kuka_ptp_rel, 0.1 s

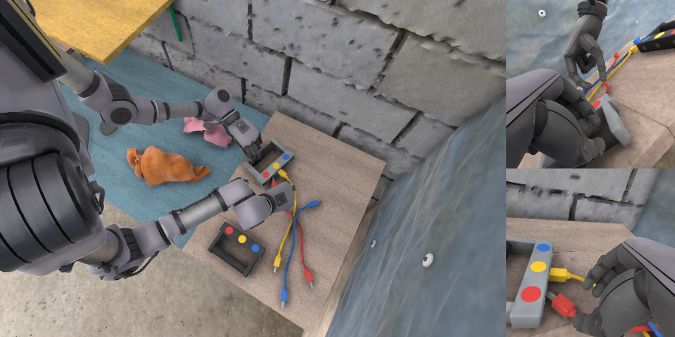R joints -15 -6 99 9 -40 10, 416 -193 53, 15 34 -93, 98 -20 9, 30, tips 15 25 124, 22 69 125, 5 69 125, -11 40 66, -27 38 59. L joints 9 -6 51 -117 67 68, 414 -37 42, 6 -42 -91, -13 90 -42, 15, tips 15 -33 124, 22 -63 125, 5 -64 126, -11 -40 63, -27 -38 57. Torso joints 613. Base. Camera 196 -419 917, 21 35 -91, 84 -54 -2

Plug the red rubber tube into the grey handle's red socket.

R: PTP_REL {A1 0.05, A2 0.01, A3 -0.04, A4 -0.01, A5 0.00, A6 0.01}
R: GRIP(30.4)
L: PTP_REL {A1 0.01, A2 0.02, A3 0.12, A4 -0.02, A5 0.06, A6 0.10}
L: GRIP(15.8)
L: SET_thumb({thumb_x 0.0, thumb_y 1.1, thumb_z 1.0})
L: SET_ring({ring_x 0.0, ring_y 0.0, ring_z 1.1})
